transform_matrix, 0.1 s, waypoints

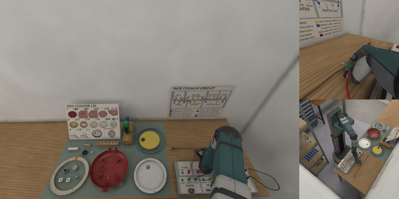R 597 -142 18, 59 32 -74, 51 -86 3, 0, tips 17 35 106, 19 55 108, 6 45 63. Base. Camera 24 182 1015, 74 8 -66, 10 -99 0
matrix: 0.624 0.508 0.594 0.597 0.394 -0.861 0.322 -0.142 0.674 0.033 -0.738 0.018; gripper: 0.000; thumb: 0.017 0.035 0.106; index: 0.019 0.055 0.108; middle: 0.006 0.045 0.063
base: 0.000 0.000 0.000

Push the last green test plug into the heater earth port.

matrix: 0.581 0.646 0.495 0.568 0.635 -0.740 0.222 -0.142 0.510 0.186 -0.840 0.078; thumb: 0.020 0.055 0.094; index: 0.023 0.036 0.094; middle: 0.006 0.045 0.064
base: 0.000 0.000 0.001
